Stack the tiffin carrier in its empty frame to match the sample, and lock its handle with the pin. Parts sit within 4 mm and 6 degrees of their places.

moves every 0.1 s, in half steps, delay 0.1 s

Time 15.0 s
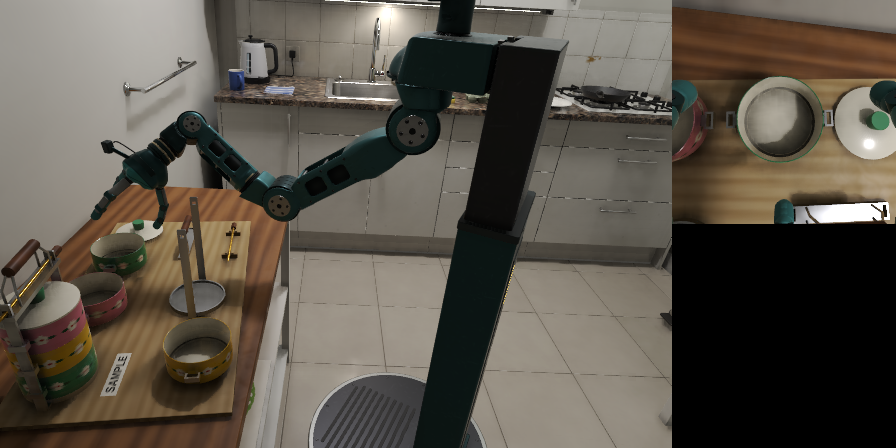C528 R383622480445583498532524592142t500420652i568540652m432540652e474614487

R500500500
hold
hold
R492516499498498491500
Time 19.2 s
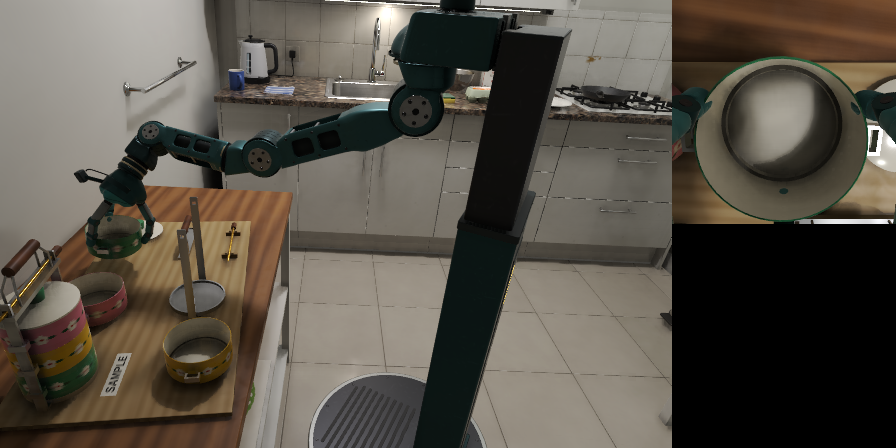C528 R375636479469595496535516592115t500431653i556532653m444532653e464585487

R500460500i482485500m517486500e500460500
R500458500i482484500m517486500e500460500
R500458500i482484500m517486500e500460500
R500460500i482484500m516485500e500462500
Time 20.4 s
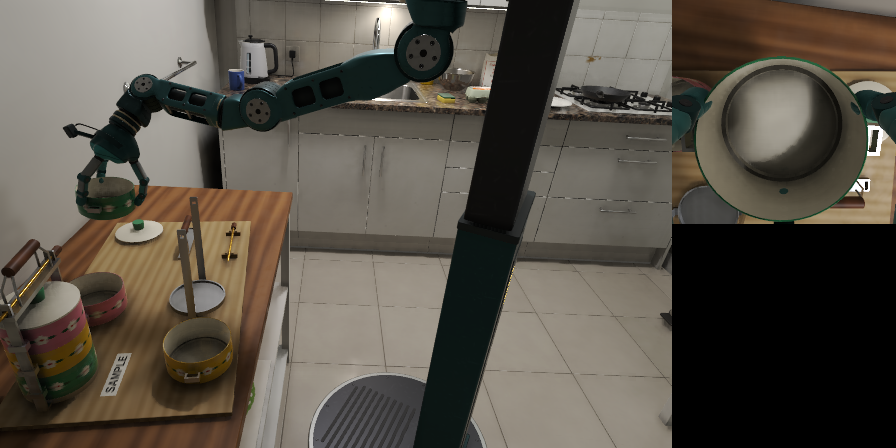C528 R375610479469595496535515592115t500431653i556532653m444532653e464559487

R502476499i484482500m515484500e500464500
R502488499i484482500m515484500
Ri484482500m514484500
Ri484482500m514484500
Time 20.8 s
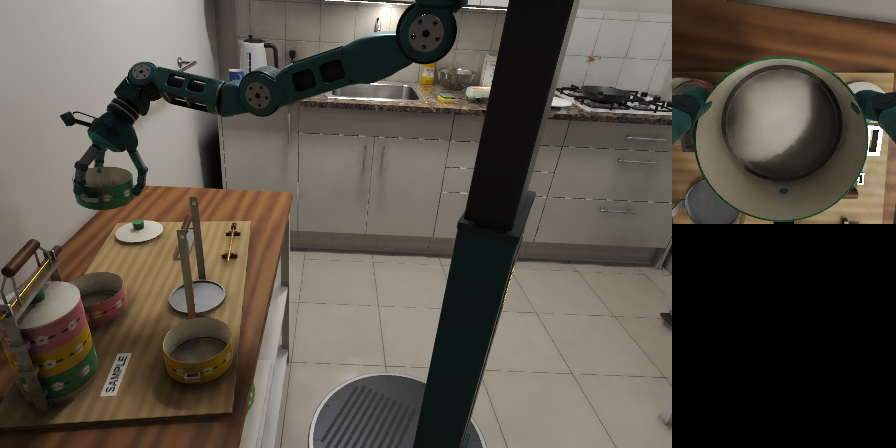C528 R375605479469595496535515592115t500431653i556532653m444532653e464552487

Ri484482500m514484500
Ri485482500m514484500
Ri485482500m514484500
R509488495499500506500t500515501i485482500m513484500
R523480490499500511500i485481500m513484500
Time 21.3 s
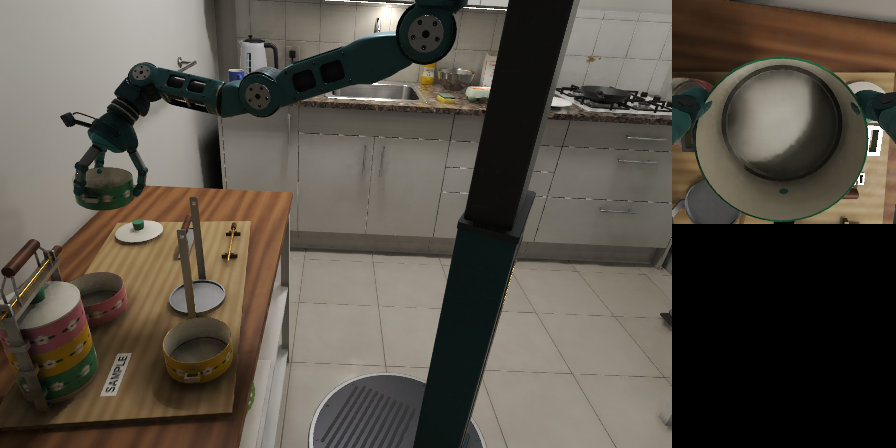C528 R375605479469595496535515592115t500431653i556533653m444532653e464552487

R535478486498500514500t500514501i485481500m513484500
R545470480498502517500i485481500m513484500
R554462476498502520500i486481500m513484500
R562458472499500521500t500515501i486481500m512484500
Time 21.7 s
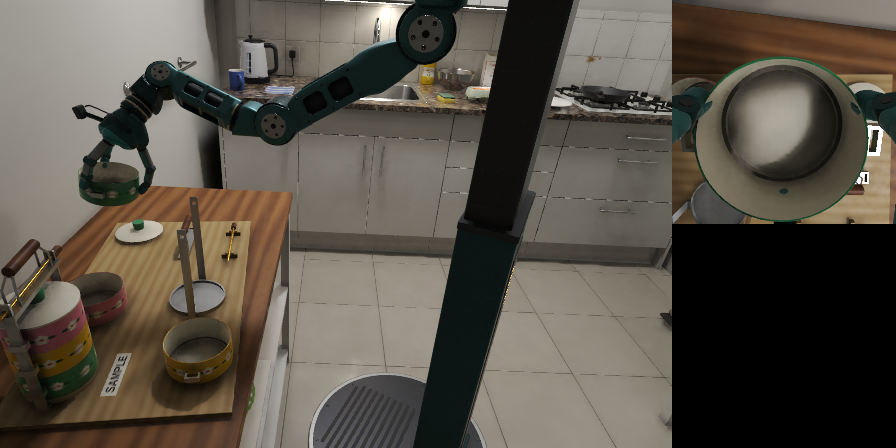C528 R382600476460591495534520592115t500431653i556532653m444532653e474569485

R575454467499500521500i486481500m512484500
R588452460496502518500t500514501i486481500m512484500
R594458458496504511500i486481500m512484500
R597466458497504502500i486481500m512483500
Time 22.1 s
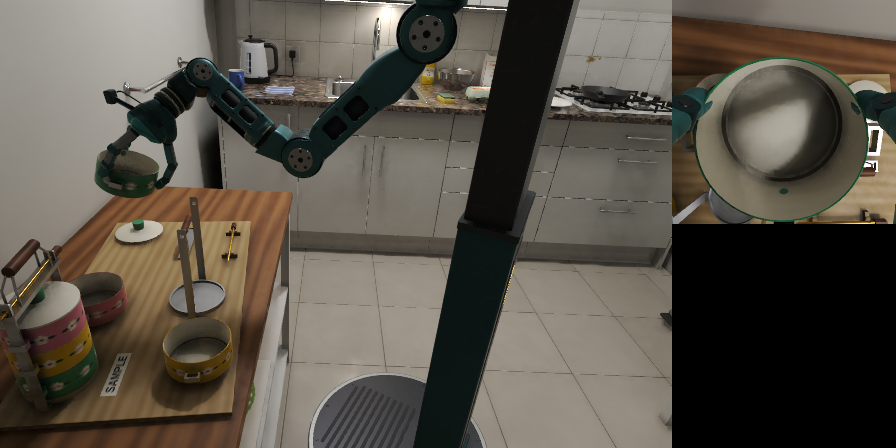C528 R397591469446584494531526591115t500431653i556533653m444532653e488585481

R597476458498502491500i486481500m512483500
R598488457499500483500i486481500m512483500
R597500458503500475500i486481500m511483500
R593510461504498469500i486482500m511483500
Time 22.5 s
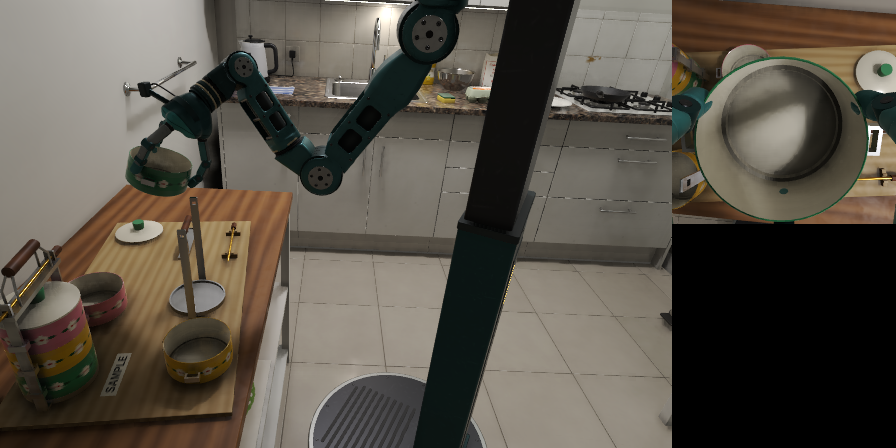C528 R419586459449586494534526590115t500431653i556532653m444532653e497591476

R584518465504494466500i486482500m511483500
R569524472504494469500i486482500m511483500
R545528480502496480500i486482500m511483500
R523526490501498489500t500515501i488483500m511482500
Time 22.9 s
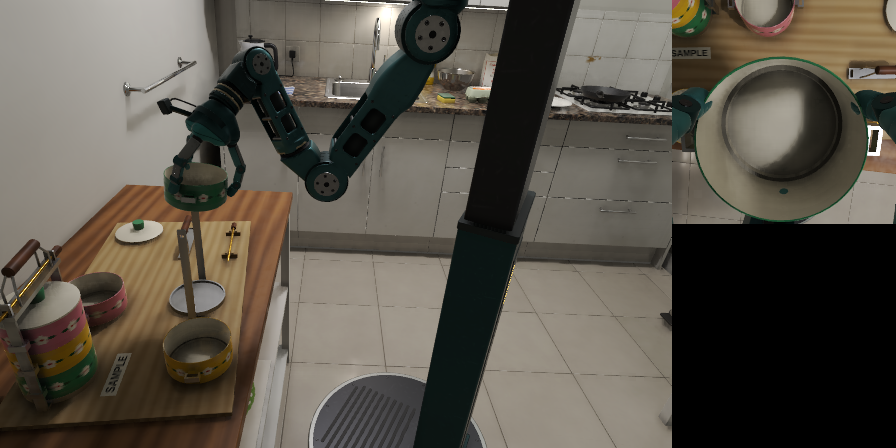C528 R438590451469595496536516592113t500432653i554531653m444532653e499592472

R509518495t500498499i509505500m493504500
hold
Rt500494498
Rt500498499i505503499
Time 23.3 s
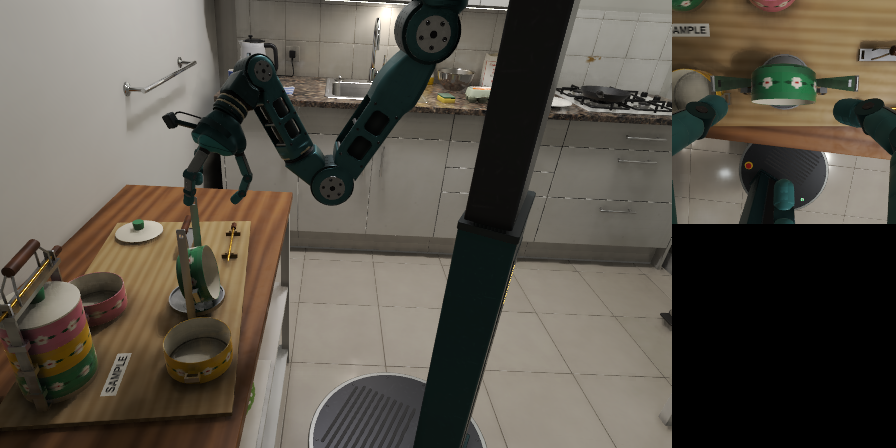C528 R441594450474597496536513592096t500441654i548528653m452528653e501594471

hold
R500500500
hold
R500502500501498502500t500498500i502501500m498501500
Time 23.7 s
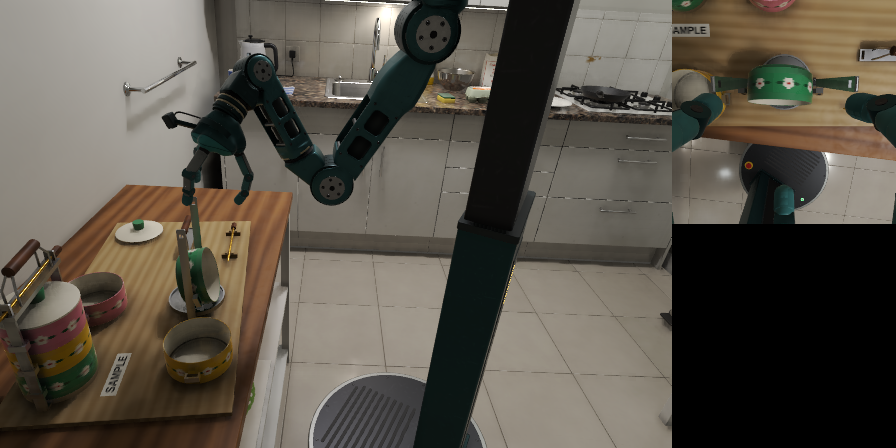C528 R441594450474597496536513592104t500439652i553530653m448530653e501594471

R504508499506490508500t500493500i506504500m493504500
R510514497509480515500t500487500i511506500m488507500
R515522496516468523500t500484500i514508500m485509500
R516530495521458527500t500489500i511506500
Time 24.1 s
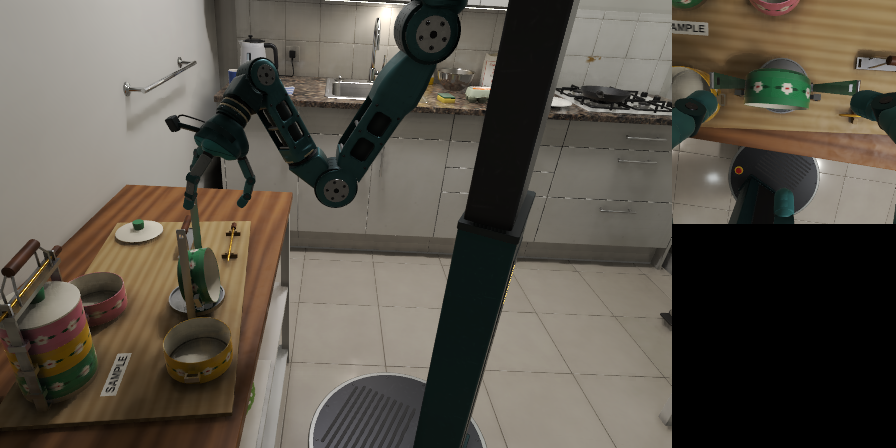C528 R442595450469595498528511595117t500433653i558533653m442533653e504595471

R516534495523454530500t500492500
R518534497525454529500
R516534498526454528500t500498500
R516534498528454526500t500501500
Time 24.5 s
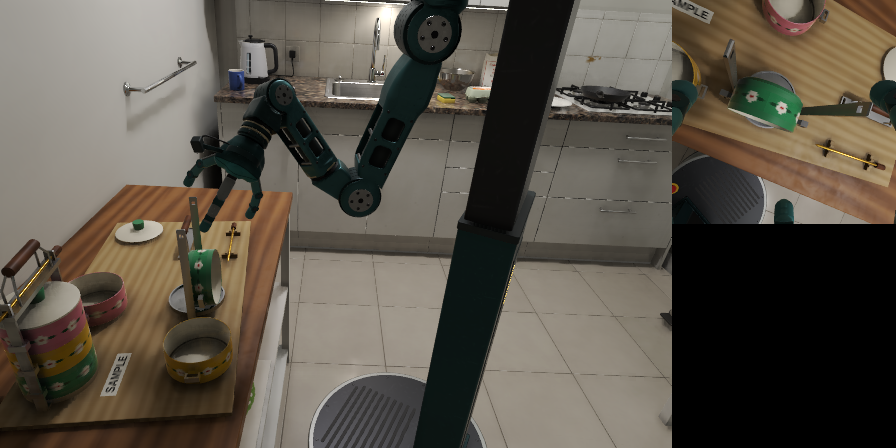C528 R445602449449586500494496600143t500420653i569540653m431540653e518600471

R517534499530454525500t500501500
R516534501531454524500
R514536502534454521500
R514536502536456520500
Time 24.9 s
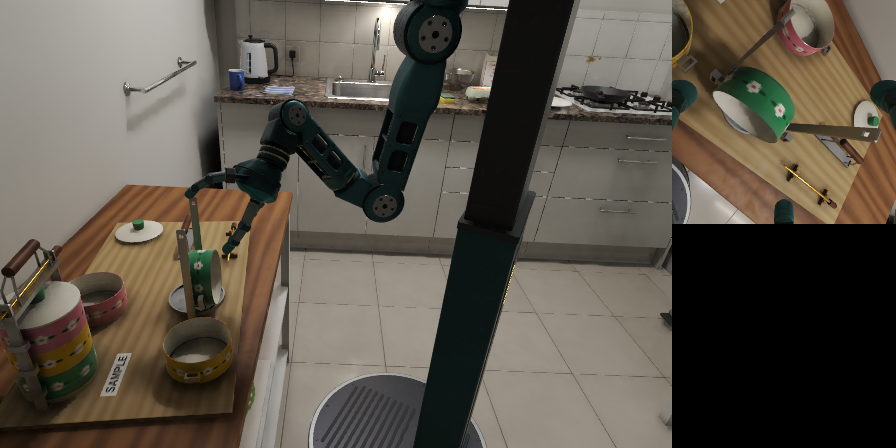C528 R448609449434575498464471589143t500420653i569540653m431540653e530603473

R515534503538458516500
R515534503541458514500
R514534505544460514500
R512532506545462513500
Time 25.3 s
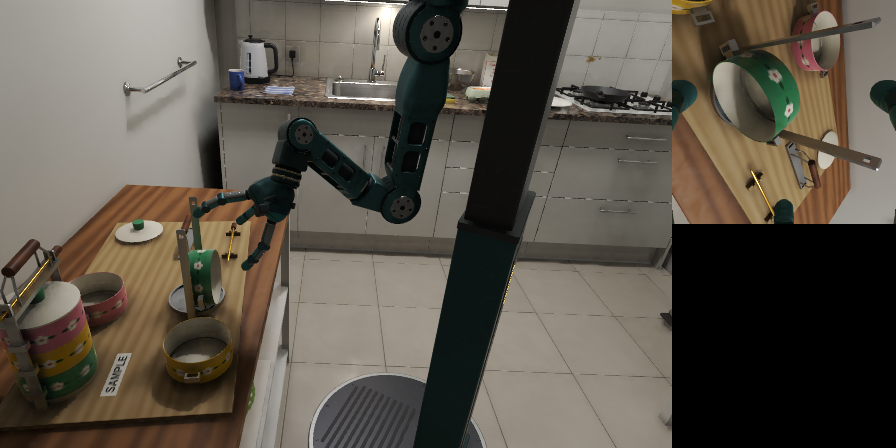C528 R451617449426567495444443560143t500420653i569540653m431540653e538604474

R511530504547462512500
R510530503549464510500
R507530502549466510500
R506528501549466510500
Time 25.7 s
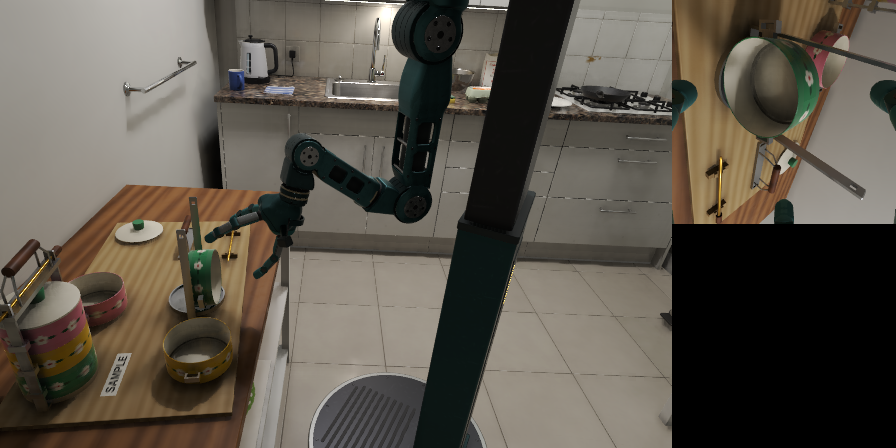C528 R453624450421561496439423518143t500420653i569540653m431540653e544604475

R503526500549468510500
R501524502549468510500
R500522500550468512500
R498520497550470512500
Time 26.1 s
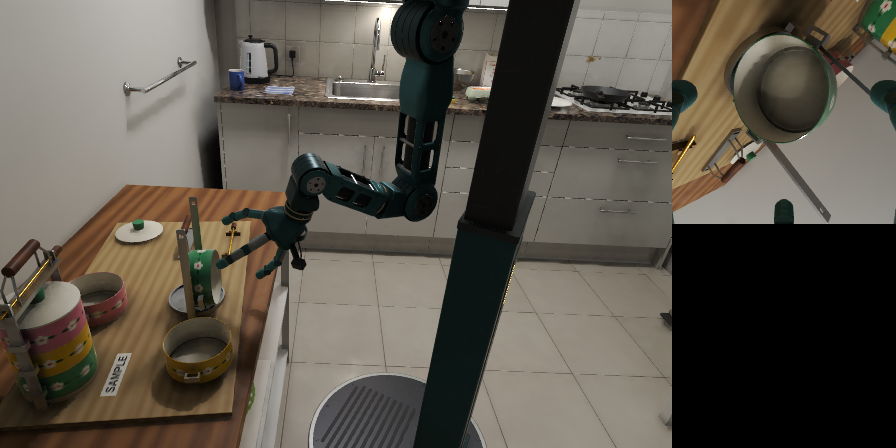C528 R454630450418557497446420473143t500420653i569540653m431540653e547604477

R495520496550470512500
R493520498550470512500
R493518498550472512500
R492516496550474512500
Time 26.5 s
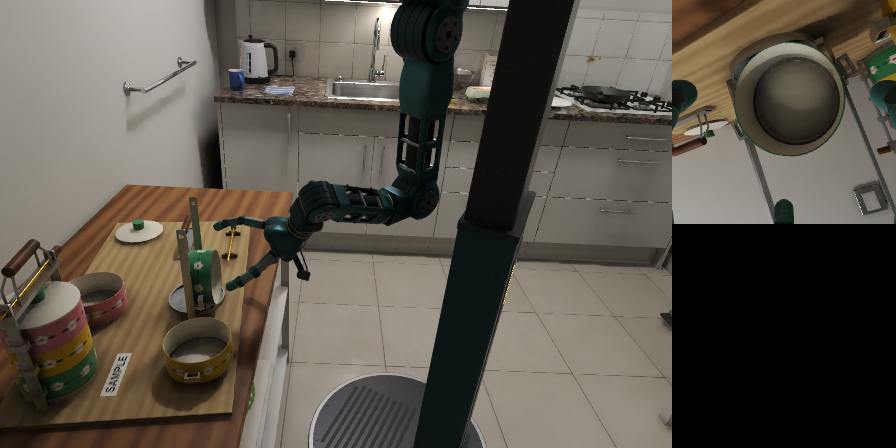C528 R453634450413550497464434434143t500420653i569540653m431540653e548604479

R492514496547474512500
R492512496540476509500
R495510496531484507500
R496508498521490507500
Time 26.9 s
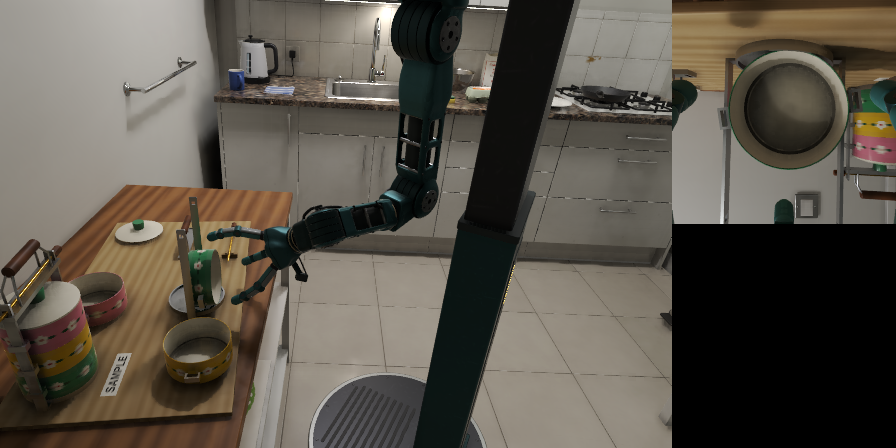C528 R451637449410544496484460410143t500420653i569540653m431540653e548603480

R497504500510494503500
R500502500503498500500
hold
hold
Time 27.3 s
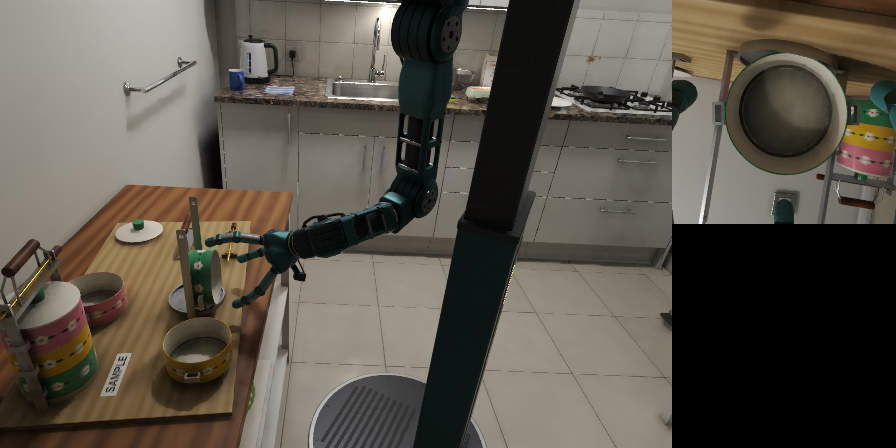C528 R450638449409542496490469405143t500420653i569540653m431540653e548603480

R492512499498500504500
R482522499498502507500
R477522500499502506500
R476518498501500504500
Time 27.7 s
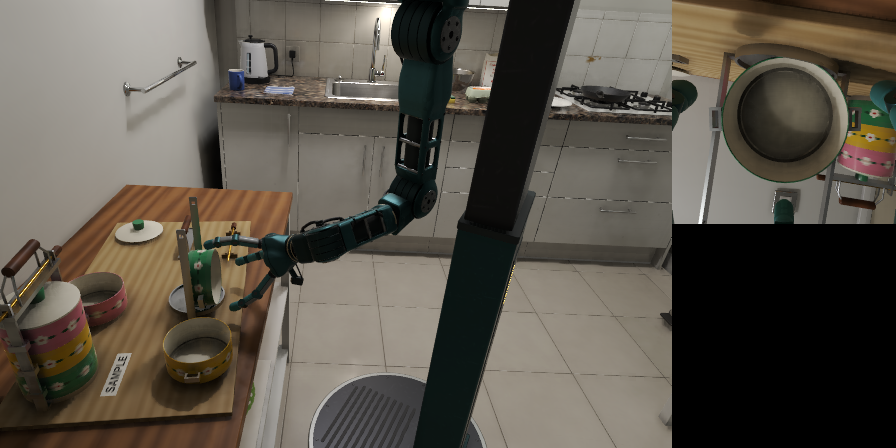C528 R448640449408539496490468406143t500420653i569540653m431540653e547604479

R476510498500500503500
R478504497
R479502499
R479502499
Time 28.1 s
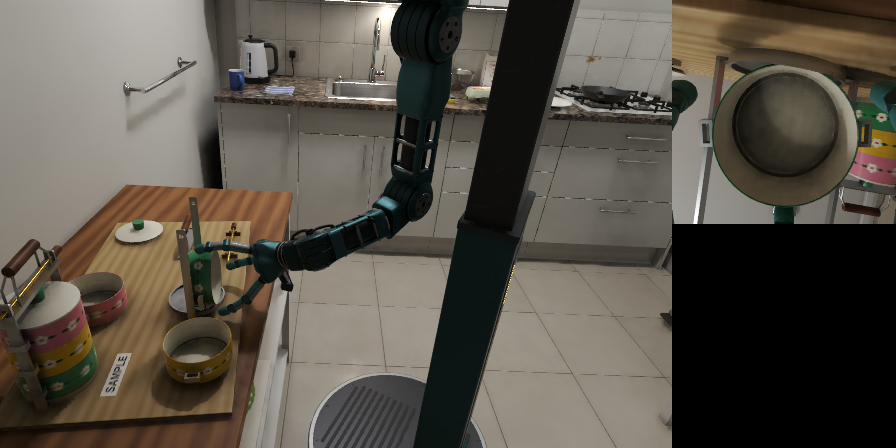C528 R443643448407537496491468406143t500420653i569540653m431540653e544604476

R479502499
R480500498
R489500499
hold
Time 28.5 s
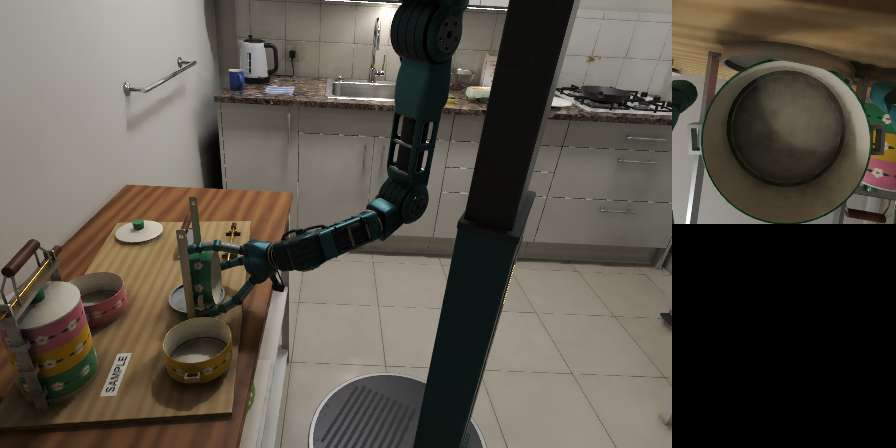C528 R438643448407537496491468406143t500420653i569540653m431540653e541604474

hold
Rt500503500i498499500m501499500
Rt500508500i493496500m506496500
Rt500512500i490494500m509495500
Rt500510500i490495500m509495500
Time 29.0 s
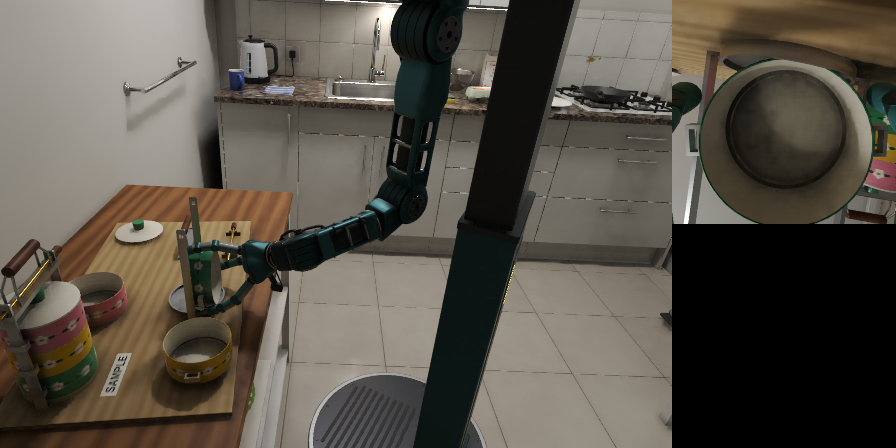C528 R438643448407538496491468406133t500425653i565537653m435538653e541604473

Rt500507500i491495500m509495500
R500500500t500504500i501500500m504498500
Rt500496501i496498501
Rt500503501i487493501m512493501
